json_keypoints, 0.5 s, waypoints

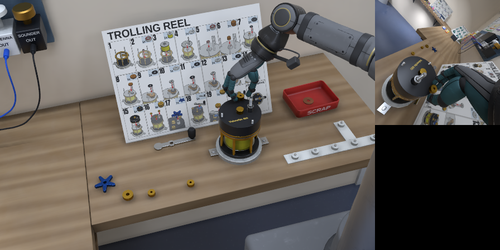R 535 72 963, 1 -1 -100, 5 100 -1, 22, tips 13 22 104, 20 57 105, 5 57 105. Base. Camera -220 350 1658, 70 -13 -70, -23 -97 -6
{"arm": {"points": [533.8, 73.4, 1083.5, 533.8, 51.2, 963.6, 536.0, 93.5, 963.3], "thumb": [12.7, 21.7, 104.3], "index": [19.9, 56.8, 105.3], "middle": [5.4, 56.5, 105.2]}, "base": [0.0, 0.0, 0.000]}

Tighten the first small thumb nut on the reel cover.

{"arm": {"points": [534.1, 74.2, 1083.3, 542.9, 62.4, 963.2, 524.4, 86.7, 963.3], "thumb": [12.8, 28.9, 104.3], "index": [20.0, 52.4, 105.8], "middle": [5.4, 51.5, 104.9]}, "base": [0.0, -0.1, 0.000]}
